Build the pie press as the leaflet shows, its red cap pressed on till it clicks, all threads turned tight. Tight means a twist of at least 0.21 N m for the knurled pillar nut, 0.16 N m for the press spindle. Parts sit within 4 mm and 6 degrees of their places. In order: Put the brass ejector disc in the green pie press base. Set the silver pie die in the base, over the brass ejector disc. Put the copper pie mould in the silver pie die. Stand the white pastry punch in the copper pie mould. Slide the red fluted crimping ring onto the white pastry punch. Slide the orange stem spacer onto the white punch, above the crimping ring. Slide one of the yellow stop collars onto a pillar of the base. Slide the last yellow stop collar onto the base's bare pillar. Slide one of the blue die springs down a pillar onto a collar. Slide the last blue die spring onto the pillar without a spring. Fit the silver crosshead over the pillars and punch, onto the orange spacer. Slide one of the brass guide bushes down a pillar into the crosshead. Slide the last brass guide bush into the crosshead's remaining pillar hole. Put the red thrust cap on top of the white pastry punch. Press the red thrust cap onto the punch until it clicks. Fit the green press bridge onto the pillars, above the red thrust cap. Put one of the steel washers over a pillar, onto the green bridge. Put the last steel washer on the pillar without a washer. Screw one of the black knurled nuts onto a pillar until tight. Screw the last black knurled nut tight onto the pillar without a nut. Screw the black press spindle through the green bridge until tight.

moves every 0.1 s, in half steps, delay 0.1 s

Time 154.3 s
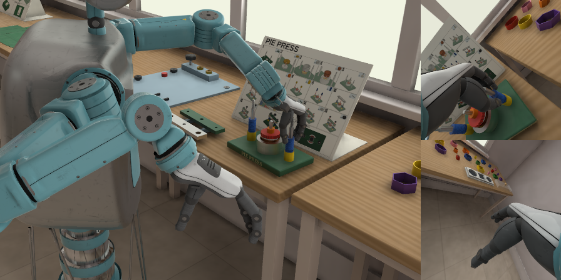C527 R505625415500600500599500485096t515488623i521606624m504606625e417605398 L560658566502600502420503440029t515477625i524433626m506432625e501593611

Lt500508500
hold
hold
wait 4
L500498500
L500496500
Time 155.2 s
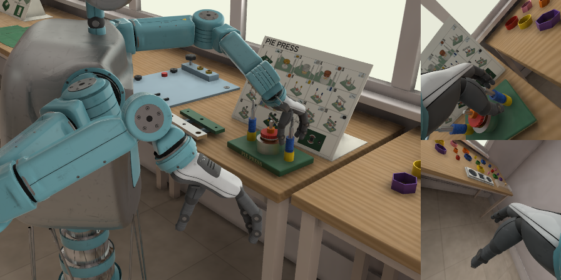C527 R505625415500600500599500485096t515488623i521606624m504606625e417605398 L560658566502600502420503440051t515487625i524420626m506420625e501593611

L500484500
L500466500e498474501
L500438500
L499412498
L493402503500504500500
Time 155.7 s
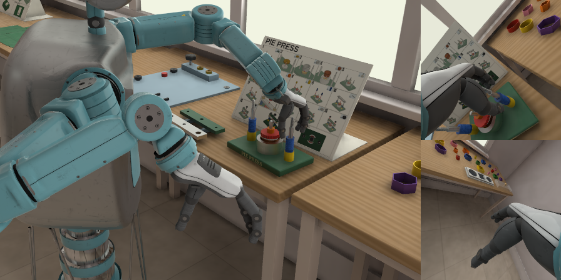C527 R505625415500600500599500485096t515488623i521606624m504606625e417605398 L560648566502600502420503440051t515487625i524420626m506420625e500586611

L484410513500514500500
L472432522501526502500
L463458526501534502500e463474563
L459478527500538500500e458484567
L462492528500540500500e456498567
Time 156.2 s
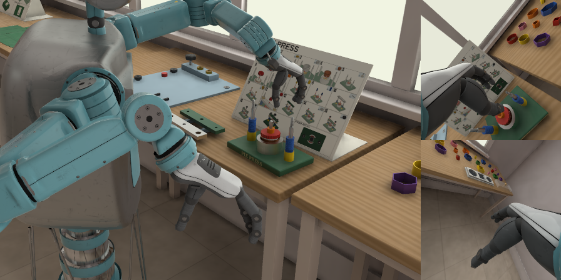C527 R505625415500600500599500485096t515488623i521606624m504606625e417605398 L555630570502600502411503454051t515487625i524420626m506420625e495579621

L464496528500540500500e455504564
L464502528499540503500e453508560
L465504525499540503500
L465508525500540500500
L467508524500540500500
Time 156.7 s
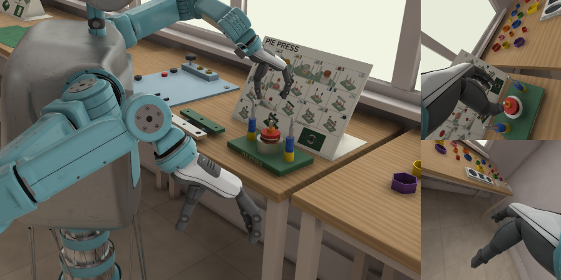C527 R505625415500600500599500485096t515488623i521606624m504606625e418606398 L545630577502600502401502489051t515487625i524420626m506420625e483580638

L467510524498540501500
L467512524499540503500
L467512524501538502500
L469512524500538500500
L470512523500540500500e449508529
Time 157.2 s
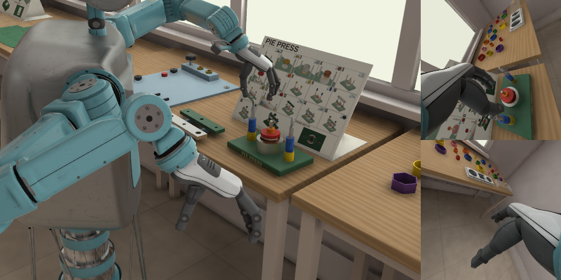C527 R505625415500600500599500485096t515488623i521606624m504606625e418605398 L535632584503600501404502529051t515487625i524420626m506420625e466586651

L470512523500540500500e455510522
L470510523500540500500e455514522
L469512524501540502500e460516518
L470510523501540502500e467512514
L470512523500540500500e467514514
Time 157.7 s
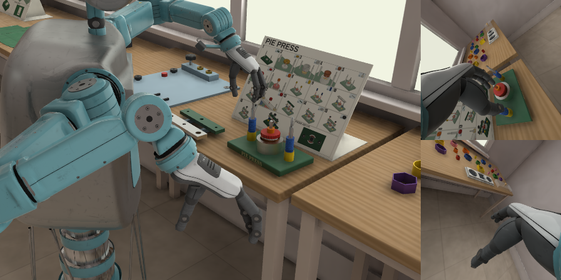C527 R505625415500600500599500485096t515488623i521606624m504606625e417605398 L528635589503600500419502558051t515487625i524420626m506420625e457588656

L470512523500540500500e473512509
L470510523501540502500
L468510522501542502500
L468512522500542500500
L470512523500540500500
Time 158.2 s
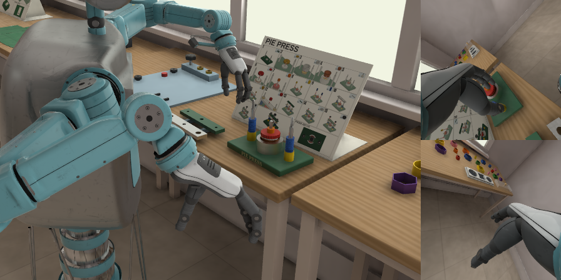C527 R505625415500600500599500485096t515488623i521606624m504606625e417605398 L519638596502600499448502585051t515487625i524420626m506420625e449592659

L470512523500540500500
L470512523501540502500
L470512523501540502500
L470510523500540500500
L470510523502540499500
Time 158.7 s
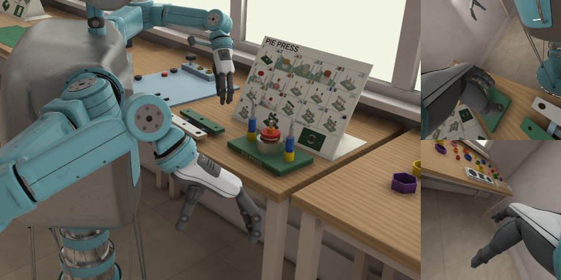C527 R505625415500600500599500485096t515488623i521606624m504606625e417605398 L512641601501600498478502598051t515487625i524420626m506420625e447594659

L468512522502540499500
L469514524501540502500
L469512524501540502500
L469512524501540502500
L469514524500540500500e500496500
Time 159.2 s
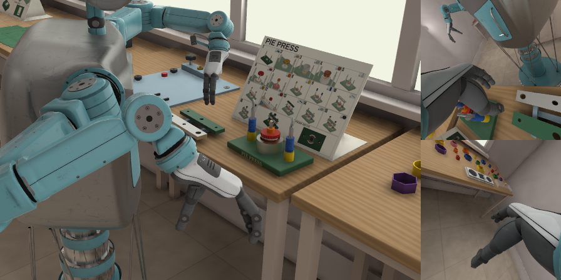C527 R505625415500600500599500485096t515488623i521606624m504606625e417605398 L504644607500600498515502599051t515487625i524420626m506420625e446595659

L467516524500540500500
L465518525502540499500
L465522525503540501500
L465524525501540502500
L464528528501540502500
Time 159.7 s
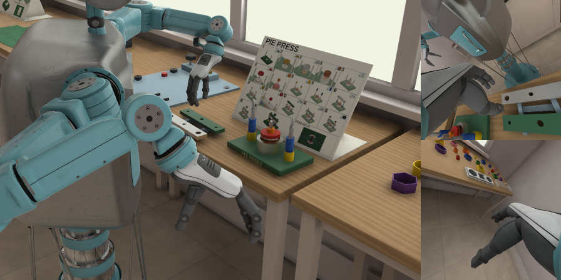C527 R505625415500600500599500485096t515488623i521606624m504606625e417605398 L495649614500600499550501587051t515487625i524420626m506420625e446595660

L460536529500540500500
L462548528500538500500
L465562525500534500500
L473564519503524501500
L485554510503514501500
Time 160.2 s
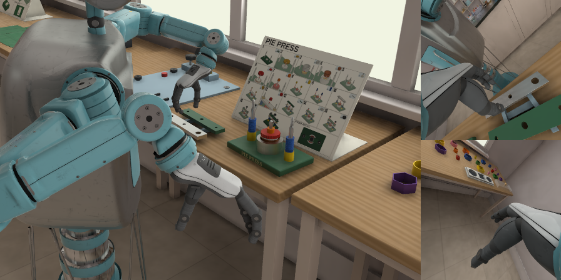C527 R505625415500600500599500485096t515488623i521606624m504606625e417605398 L485660621499600499576502565051t515487625i524420626m506420625e443598660

L493536505
hold
hold
hold
hold
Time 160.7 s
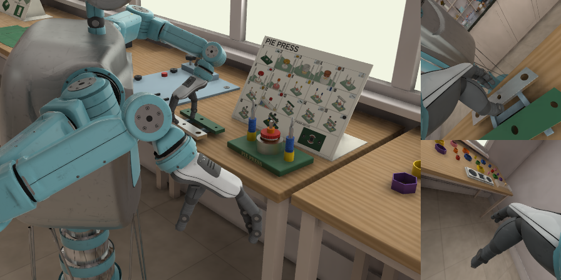C527 R505625415500600500599500485096t515488623i521606624m504606625e417605398 L483668623498600500580502560051t515487625i524420626m506420625e444600660

L503514501499500498500
L503526503497502499500
L503530503
L501528502
L500518500
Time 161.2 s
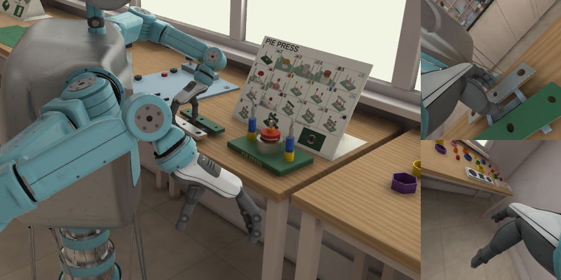C527 R505625415500600500599500485096t515488623i521606624m504606625e417605398 L483673623499600499581502559051t515487625i524420626m506420625e445602659

hold
L500500500
hold
Lt500496500i499504500m500503500
Lt500493500i499506500m500505500
Lm500505500
Lt500495500i500507500m500505500
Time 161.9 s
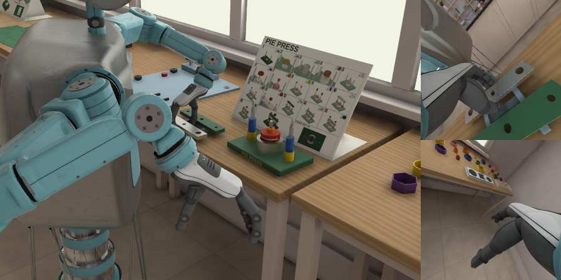C527 R505625415500600500599500485096t515488623i521606624m504606625e417605398 L483674623499600499581502559043t515482625i524424626m506424625e445602659

Lt500495500i500507500m500505500
Li500502500m500505500
Lt500500499i500500499m500505500
Lt501497499i500505499m500501500
Lt501492499i500508499m500503499
Lt501486498i499509499m500504498
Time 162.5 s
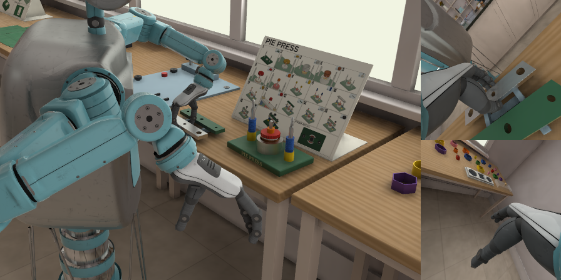C527 R505625415500600500599500485096t515488623i521606624m504606625e417605398 L483674623499600499581502559035t515479624i524430626m506429626e445602659

L500496500t501485497i499508498m500505498
L500480500t501485497i499509498m500506498
L500460500
L500450500e491480504
L500454500
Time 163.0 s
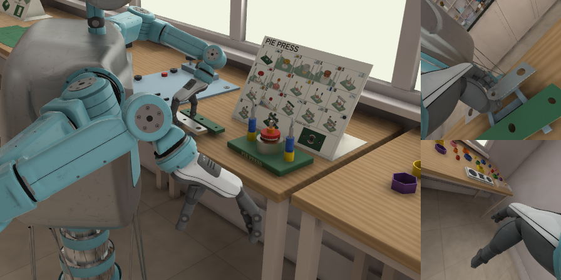C527 R505625415500600500599500485096t515488623i521606624m504606625e417605398 L483668623499600499581502559033t515478625i524430626m507430625e444600660

L500472500
L500490500
hold
hold
B500504500
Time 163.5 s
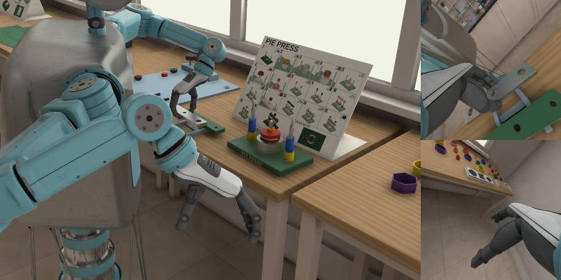C527 R505625415500600500599500485096t515488623i521606624m504606625e418605398 L483664623499600499581502559033t515478625i524430626m507430625e443599660

B498516500
B496532500
B495545500
B495552501
B495552501
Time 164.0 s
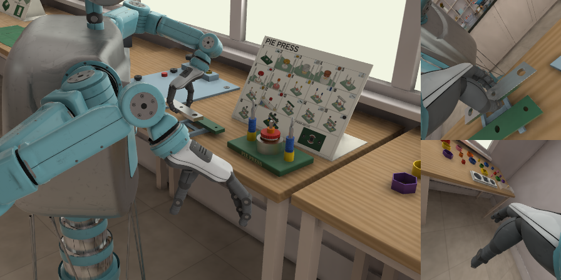C527 R501625433500600500599500485096t515488623i521606624m504606625e413605415 L479664641499600499581502559033t515478625i524430626m507430625e439599677

B495545500
B496532500
B498516500
hold
hold
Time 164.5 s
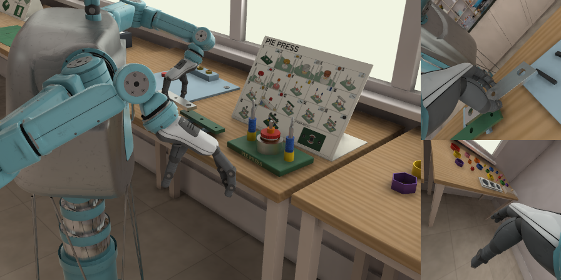C527 R497625448500600500599500485096t515488623i521606624m504606625e409605430 L475665656499600498581502559033t515478625i524430626m507430625e435599692

hold
hold
hold
Lt503485497
hold
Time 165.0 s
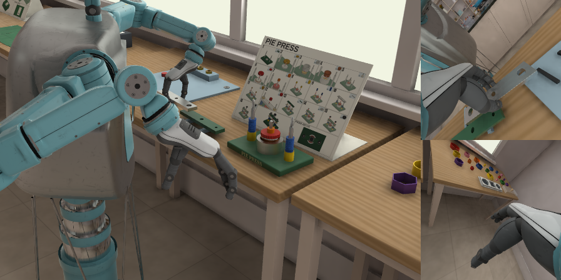C527 R497625447500600500599500485096t515488623i521606624m504606625e409605429 L475664655499600499581502559033t515478625i524430626m507430625e435599691

hold
L500478500
L503454497500496500500
L514434486500486500500
L526426474500474500500
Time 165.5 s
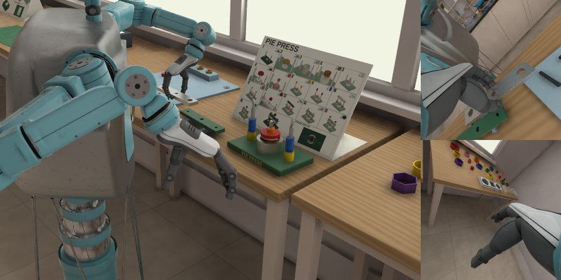C527 R497625447500600500599500485096t515488623i521606624m504606625e409605429 L476656654499600499578502563033t516478625i524430626m507430625e434597692

L534432467500466500500
L535448464500462500500
L535462464500462500500
L536470466498462501500
L536476466498460501500
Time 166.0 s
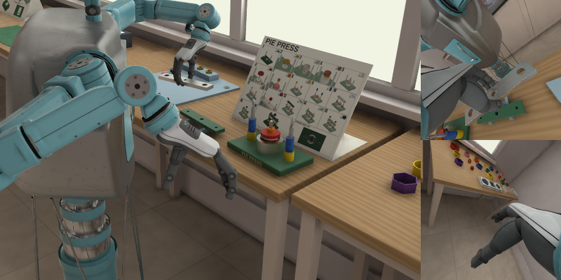C527 R497625447500600500599500485096t515488623i521606624m504606625e409605429 L484644645499600499556501583033t516478625i524430626m507430625e437595691

L534480467500460500500
L532482468500460500500
L531484470499460498500e502490499
L531486470499460498500e500488500
L529486471500462500500
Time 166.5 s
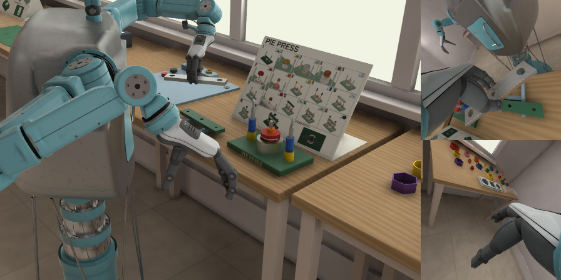C527 R497625447500600500599500485096t515488623i521606624m504606625e409605429 L493639637500600498523502597033t516478625i524430626m507430625e439594691

L529486471500462500500t500485497i499510498
L529486471500460500500
L529488471500460500500
L529488471499460498500
L529488471499462498500
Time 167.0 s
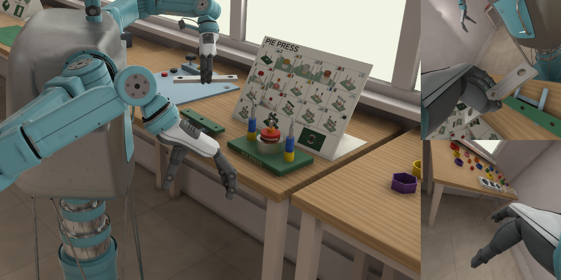C527 R497625447500600500599500485096t515488623i521606624m504606625e410605429 L502636628500600499483501599033t515478625i524431626m507430625e440592690

L527488472500462500500
L527488472500460500500
L527488472499460498500
L527488472497460499500t503485497
L527488472498460501500
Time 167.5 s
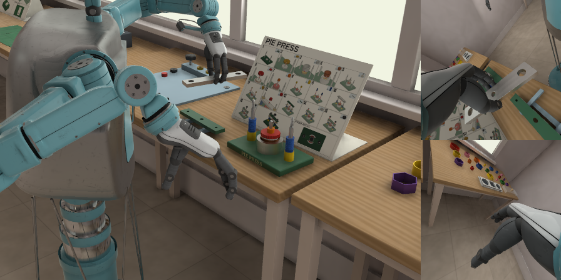C527 R497625447500600500599500485096t515488623i521606624m504606625e410605429 L508634622501600499453502588033t514478625i524431626m507430625e443590690

L527488472500460500500e524480490
L527488472500460500500e529476486
L527486472500460500500
L527488472500460500500
L529488471500460500500
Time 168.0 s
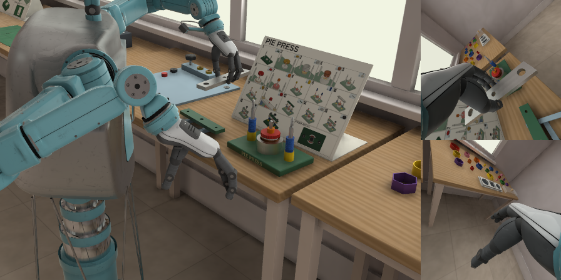C527 R497625447500600500599500485096t515488623i521606624m504606625e409605429 L516631614501600499425501566033t516478625i524431626m507430625e450586687

L530488473500460500500
L529488471499460498500
L529488471499460498500
L529488471500460500500e548474463
L529486471498460501500e549472456
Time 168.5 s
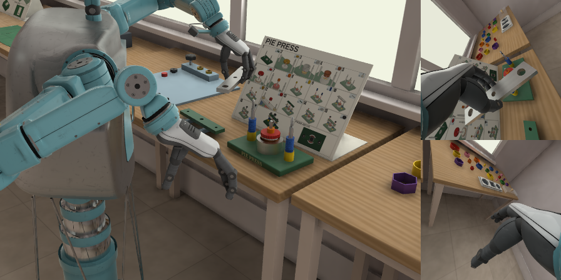C527 R497625447500600500599500485096t515488623i521606624m504606625e409605429 L524628606502600500405502531033t516478625i524431626m507430625e464580678

L529486471500460500500e547474457
L529488471500460500500e549476450
L530488468499460498500e547476446
L530490468500460500500
L533490469500462500500
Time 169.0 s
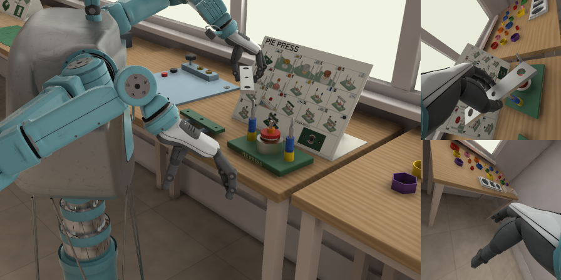C527 R497625447500600500599500485096t515488623i521606624m504606625e409605429 L531625599502600500400502499033t516479625i524431626m507430625e474574667

L532492468500462500500
L532494468499460498500
L533498465500460500500
L535504464502462499500
L537510463502462499500
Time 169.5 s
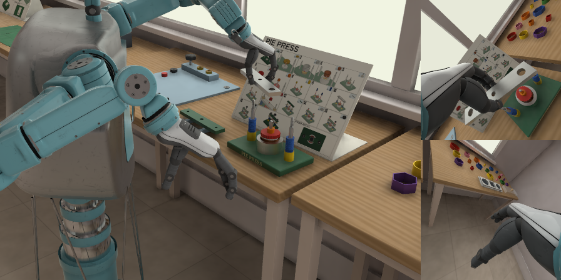C527 R497625447500600500599500485096t515488623i521606624m504606625e409605429 L541624589501600501408501461033t516479625i524431626m507430625e487571646

L536526466499464498500e530508425
L531542470499468498500
L520546481500480500500i498510497m499504499
L511540489500490500500
L503522497
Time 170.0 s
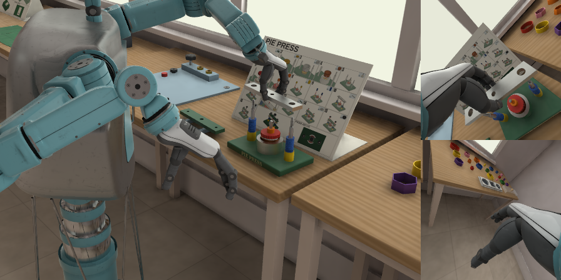C527 R497625447500600500599500485096t515488623i521606624m504606625e410605429 L548633582501600501420501441033t516479625i524431626m506430625e493575632

hold
hold
L500514500502500499500
L502532499504500498500
L502542499
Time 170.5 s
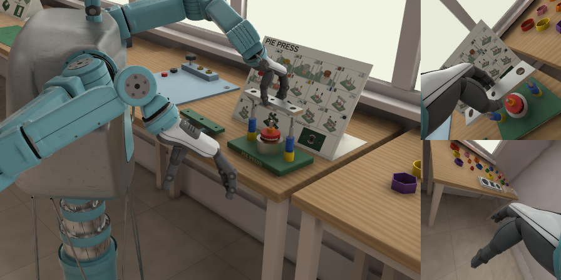C527 R497625447500600500599500485096t515488623i521606624m504606625e410605429 L548637582501600502420502440033t516479625i524431626m506430625e494577631

L500542500
L500542500
L500536500t501485497
L500520500e501506497
Le499496498
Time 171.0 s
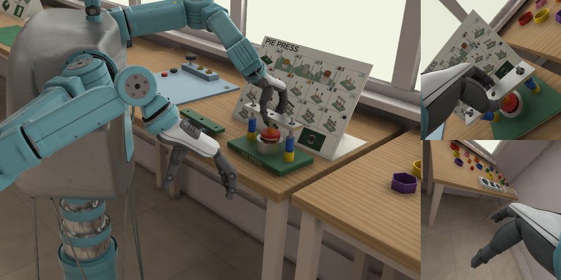C527 R497625447500600500599500485096t515488623i521606624m504606625e410605429 L548648582502600503420503440033t515478625i524431626m506430625e495584630

hold
hold
L500500500
L499504498
L499508498500498500500
L499510498
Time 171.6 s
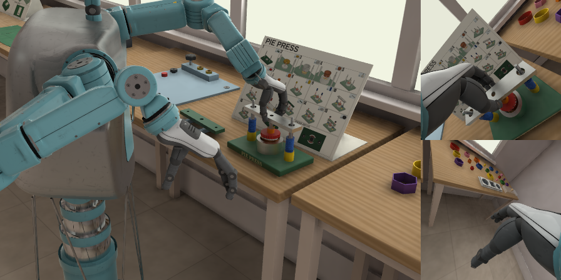C527 R497625447500600500599500485096t515488623i521606624m504606625e409605429 L548649582502600503420503440033t515478625i524431626m506430625e495584629

L500510500
L500510500
L500510500
L500510500
L500510500
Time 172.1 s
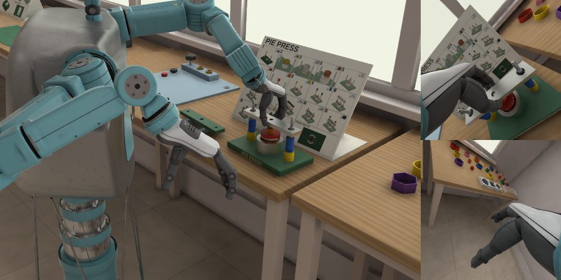C527 R497625447500600500599500485096t515488623i521606624m504606625e409605429 L548652582502600503421503439033t515478625i524431626m506430625e496586629

L500510500
L500510500
L500510500
L499506498
hold
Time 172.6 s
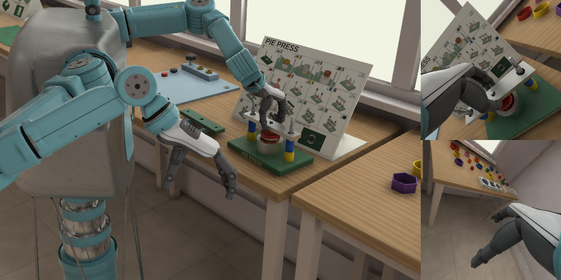C527 R497625447500600500599500485096t515488623i521606624m504606625e409605429 L548654582502600503421503439033t515478625i524431626m506430625e496587629

L500500500
hold
hold
L500498500500498500500
L498498501
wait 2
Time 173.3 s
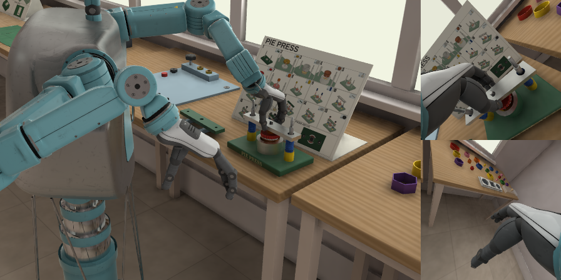C527 R497625447500600500599500485096t515488623i521606624m504606625e409605429 L548655582502600503421503439033t515478625i524431626m506430625e496588629

hold
Lt500486497m501505499
hold
hold
L503498501
hold
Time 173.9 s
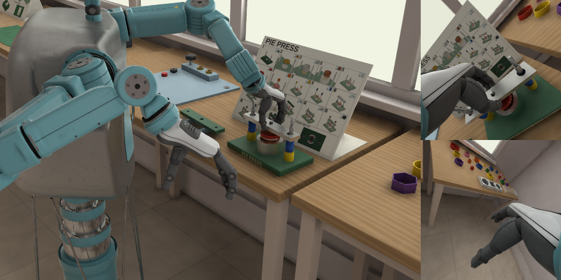C527 R497625447500600500599500485096t515488623i521606624m504606625e409605429 L548655582502600503421503439033t514478625i524431625m507430626e496588629

hold
Lt502486497i499509498
L500500500t501493499i499504499m500502499
Lt500501500i500499500m500499500
hold
Lt500502500i500498500m500498500
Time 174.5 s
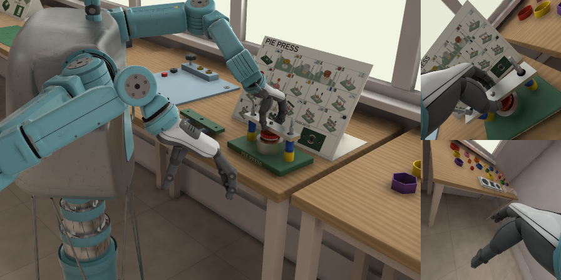C527 R497625447500600500599500485096t515488623i521606624m504606625e409605429 L548655582502600503421503439036t514480625i524430626m507428626e496588629

Lt500502500i500498500m500498500
Lt500503500i500497500m500497500
Lt501505500i500493500m500494500
Lt501503500i500494500m499495500
Li500496500
Lt501500500
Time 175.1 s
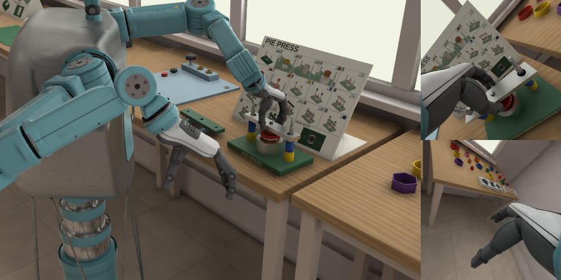C527 R497625447500600500599500485096t515488623i521606624m504606625e409605429 L548655582502600503421503439048t515485625i524422626m506422626e496588629

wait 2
L500498500
L500494500
L500484500
L498470501
L497460508
L494458517e492470518
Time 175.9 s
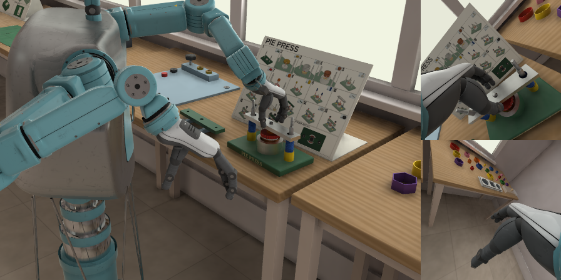C527 R497625447500600500599500485096t515488623i521606624m504606625e409605429 L548651582502600503421503439048t515485625i524422626m506422626e496586629

L490470530e489472530
L485490543
L485504547
L489510541
L493508526
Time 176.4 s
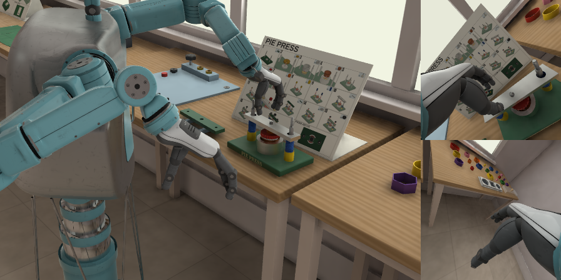C527 R497625447500600500599500485096t515488623i521606624m504606625e409605429 L545646592502600503421503439048t515485625i524422626m506422626e492581640

hold
hold
L501498497
L504492488t500502500i500498500m500498500
L507486474500502500500
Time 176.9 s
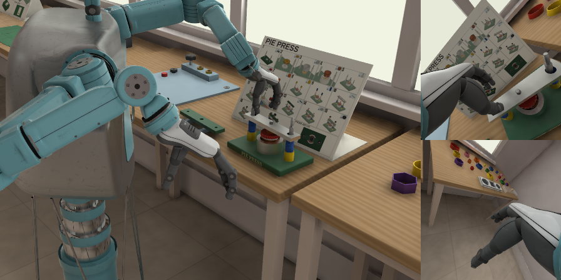C527 R497625447500600500599500485096t515488623i521606624m504606625e409605429 L545646594502600503421503439048t515485625i524422626m506422626e492581640

L511480459498506501500
L514482454498506501500
L513498458498506501500
L510520470e508510473
L506540483e506514483
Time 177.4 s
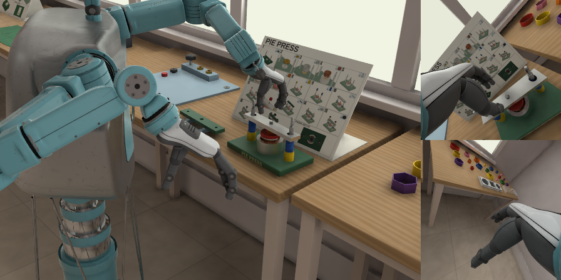C527 R497625447500600500599500485096t515488623i521606624m504606625e409605429 L547644584501600501419502442051t515486625i524420626m506420626e494582632

L501552493
L499548498
L500534500
L500518500
hold
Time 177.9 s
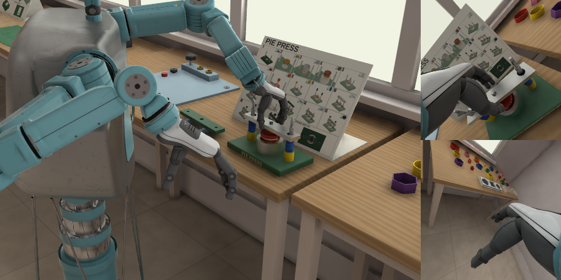C527 R497625447500600500599500485096t515488623i521606624m504606625e409605429 L548654582501600501418502442051t515486625i524420626m506420626e495587630

hold
hold
Lt500494500i500505500m500506500
hold
Li500505500
Lt500495500i500506500m500506500
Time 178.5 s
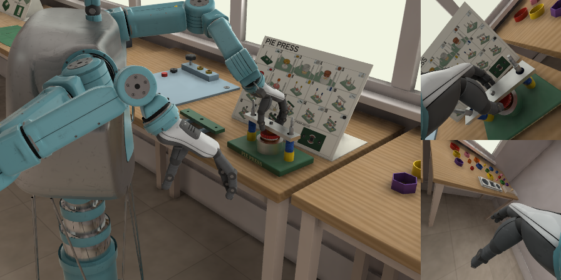C527 R497625447500600500599500485096t515488623i521606624m504606625e409605429 L548655582501600501418502442044t515483625i524424626m506424626e495587630

Lt500496500i500506500m500506500
Lt500496500i500506500m500506500
Lt500499499i500501499m500501499
L500500500t500493499i499503499m500502499
Lt501488498i499505499m500504498
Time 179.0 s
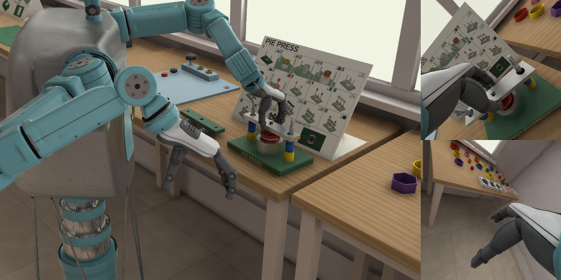C527 R497625447500600500599500485096t515488623i521606624m504606625e409605429 L548655582501600501418502442035t515479624i524429625m506429625e495587630

Lt501486497i499506499m500506498
hold
Lt501486497i499508498m500508498
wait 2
L500498500501498497500
L500498500503496497500
L500498500501496497500
hold
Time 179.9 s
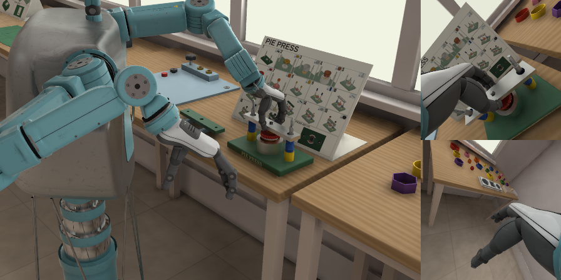C527 R497625447500600500599500485096t515488623i521606624m504606625e409605429 L548655582503600502419503441033t515478624i524430625m507430625e496587630

L500500500
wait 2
L500500500500498500500
hold
L500498500500498500500
hold
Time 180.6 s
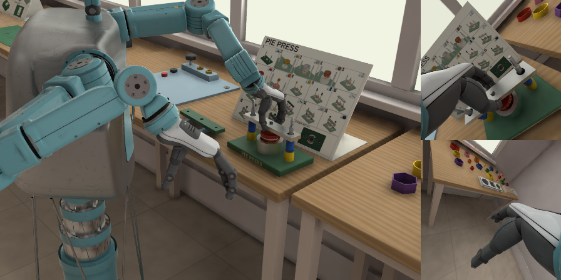C527 R497625447500600500599500485096t515488623i521606624m504606625e409605429 L548655582503600502420504439033t515478624i524430625m507430625e496587629

hold
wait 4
Lt501493499i500503500m499504499
Lt501500500i500501500m500501500
L500498500t500501500i500499500m500499500
Lt500501500i500498500m500498500
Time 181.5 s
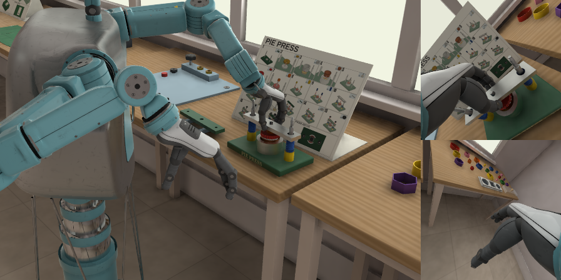C527 R497625447500600500599500485096t515488623i521606624m504606625e409605429 L548655582503600502421504439035t515480625i524429626m507429626e496587629

Lt500501500i500497500m500497500
Lt500502500i500497500m500497500
Lt500505500i500495500m500494500
Lt500504500
Li500497500
